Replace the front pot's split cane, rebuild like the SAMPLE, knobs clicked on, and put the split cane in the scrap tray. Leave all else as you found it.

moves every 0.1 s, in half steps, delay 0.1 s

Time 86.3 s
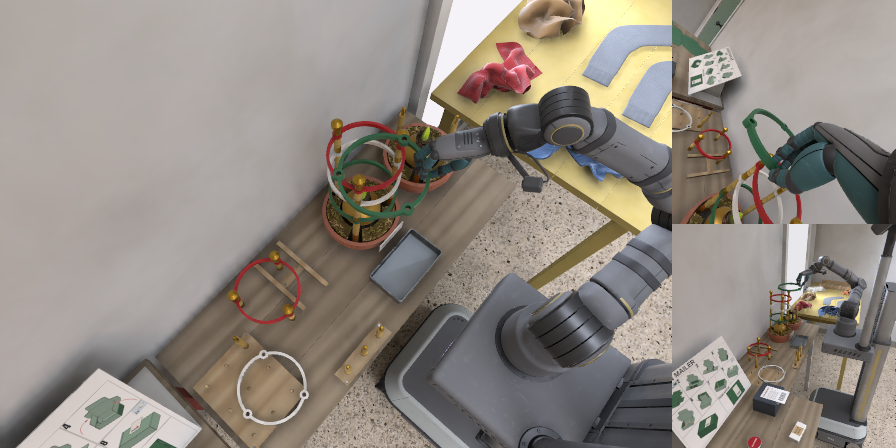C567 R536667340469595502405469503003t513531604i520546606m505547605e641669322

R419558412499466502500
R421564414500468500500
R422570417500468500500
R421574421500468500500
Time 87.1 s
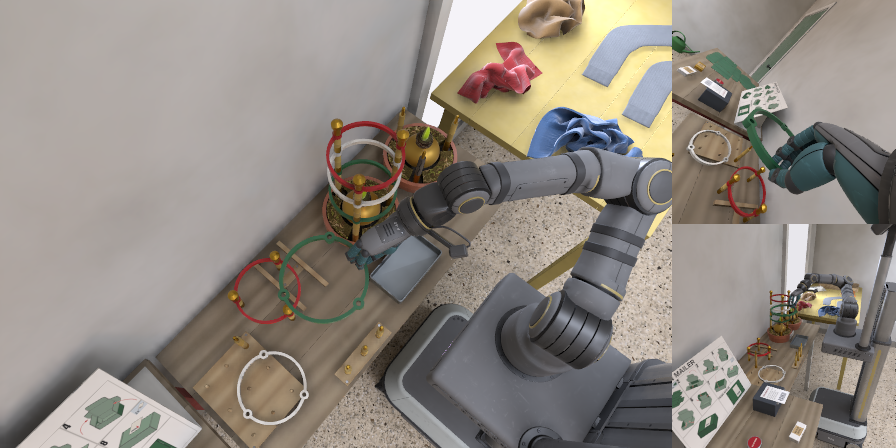C567 R508691310471595489411469466003t513531604i520546606m505547605e622667335

R429596436500472500500e403518539
R430598440500472500500
R431600443500474500500
R433604445499474502500
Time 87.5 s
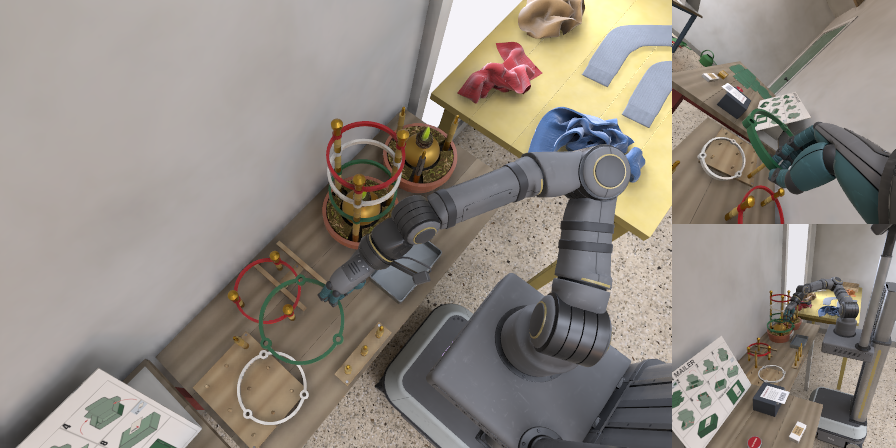C567 R496708298474595484418470451003t513531604i520546606m505547605e606670342

R436606448499476502500
R439610451499476502500
R443614454501478502500m500494497
R446618457502480501500
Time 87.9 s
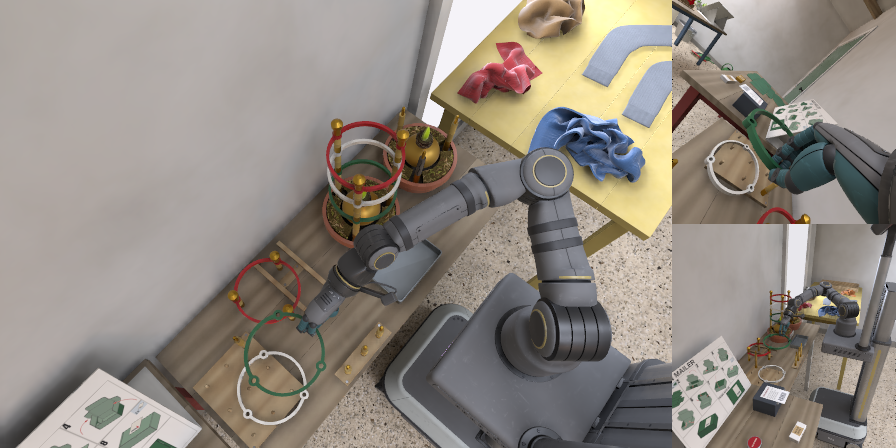C567 R485726288477595480427469439003t513531604i520546606m505547605e588677345

R450622463502482501500e423586492
R457624469500484500500
R467620476500488500500
R476610483500492500500
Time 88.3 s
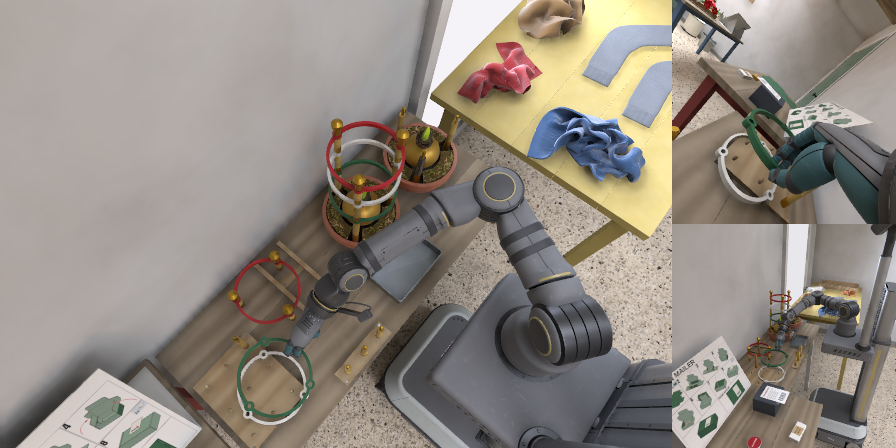C567 R477747281479595477434469431003t513531604i520546606m506547605e573692344

R484590489501494502500
R493570496
R499542498
hold
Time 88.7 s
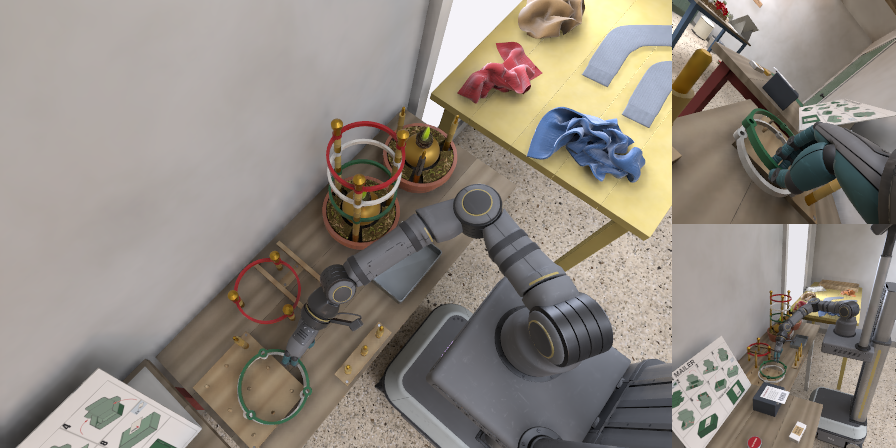C567 R474762279479595477437469429003t513531604i520546606m506547605e568704341

hold
hold
hold
R499508504496508499500
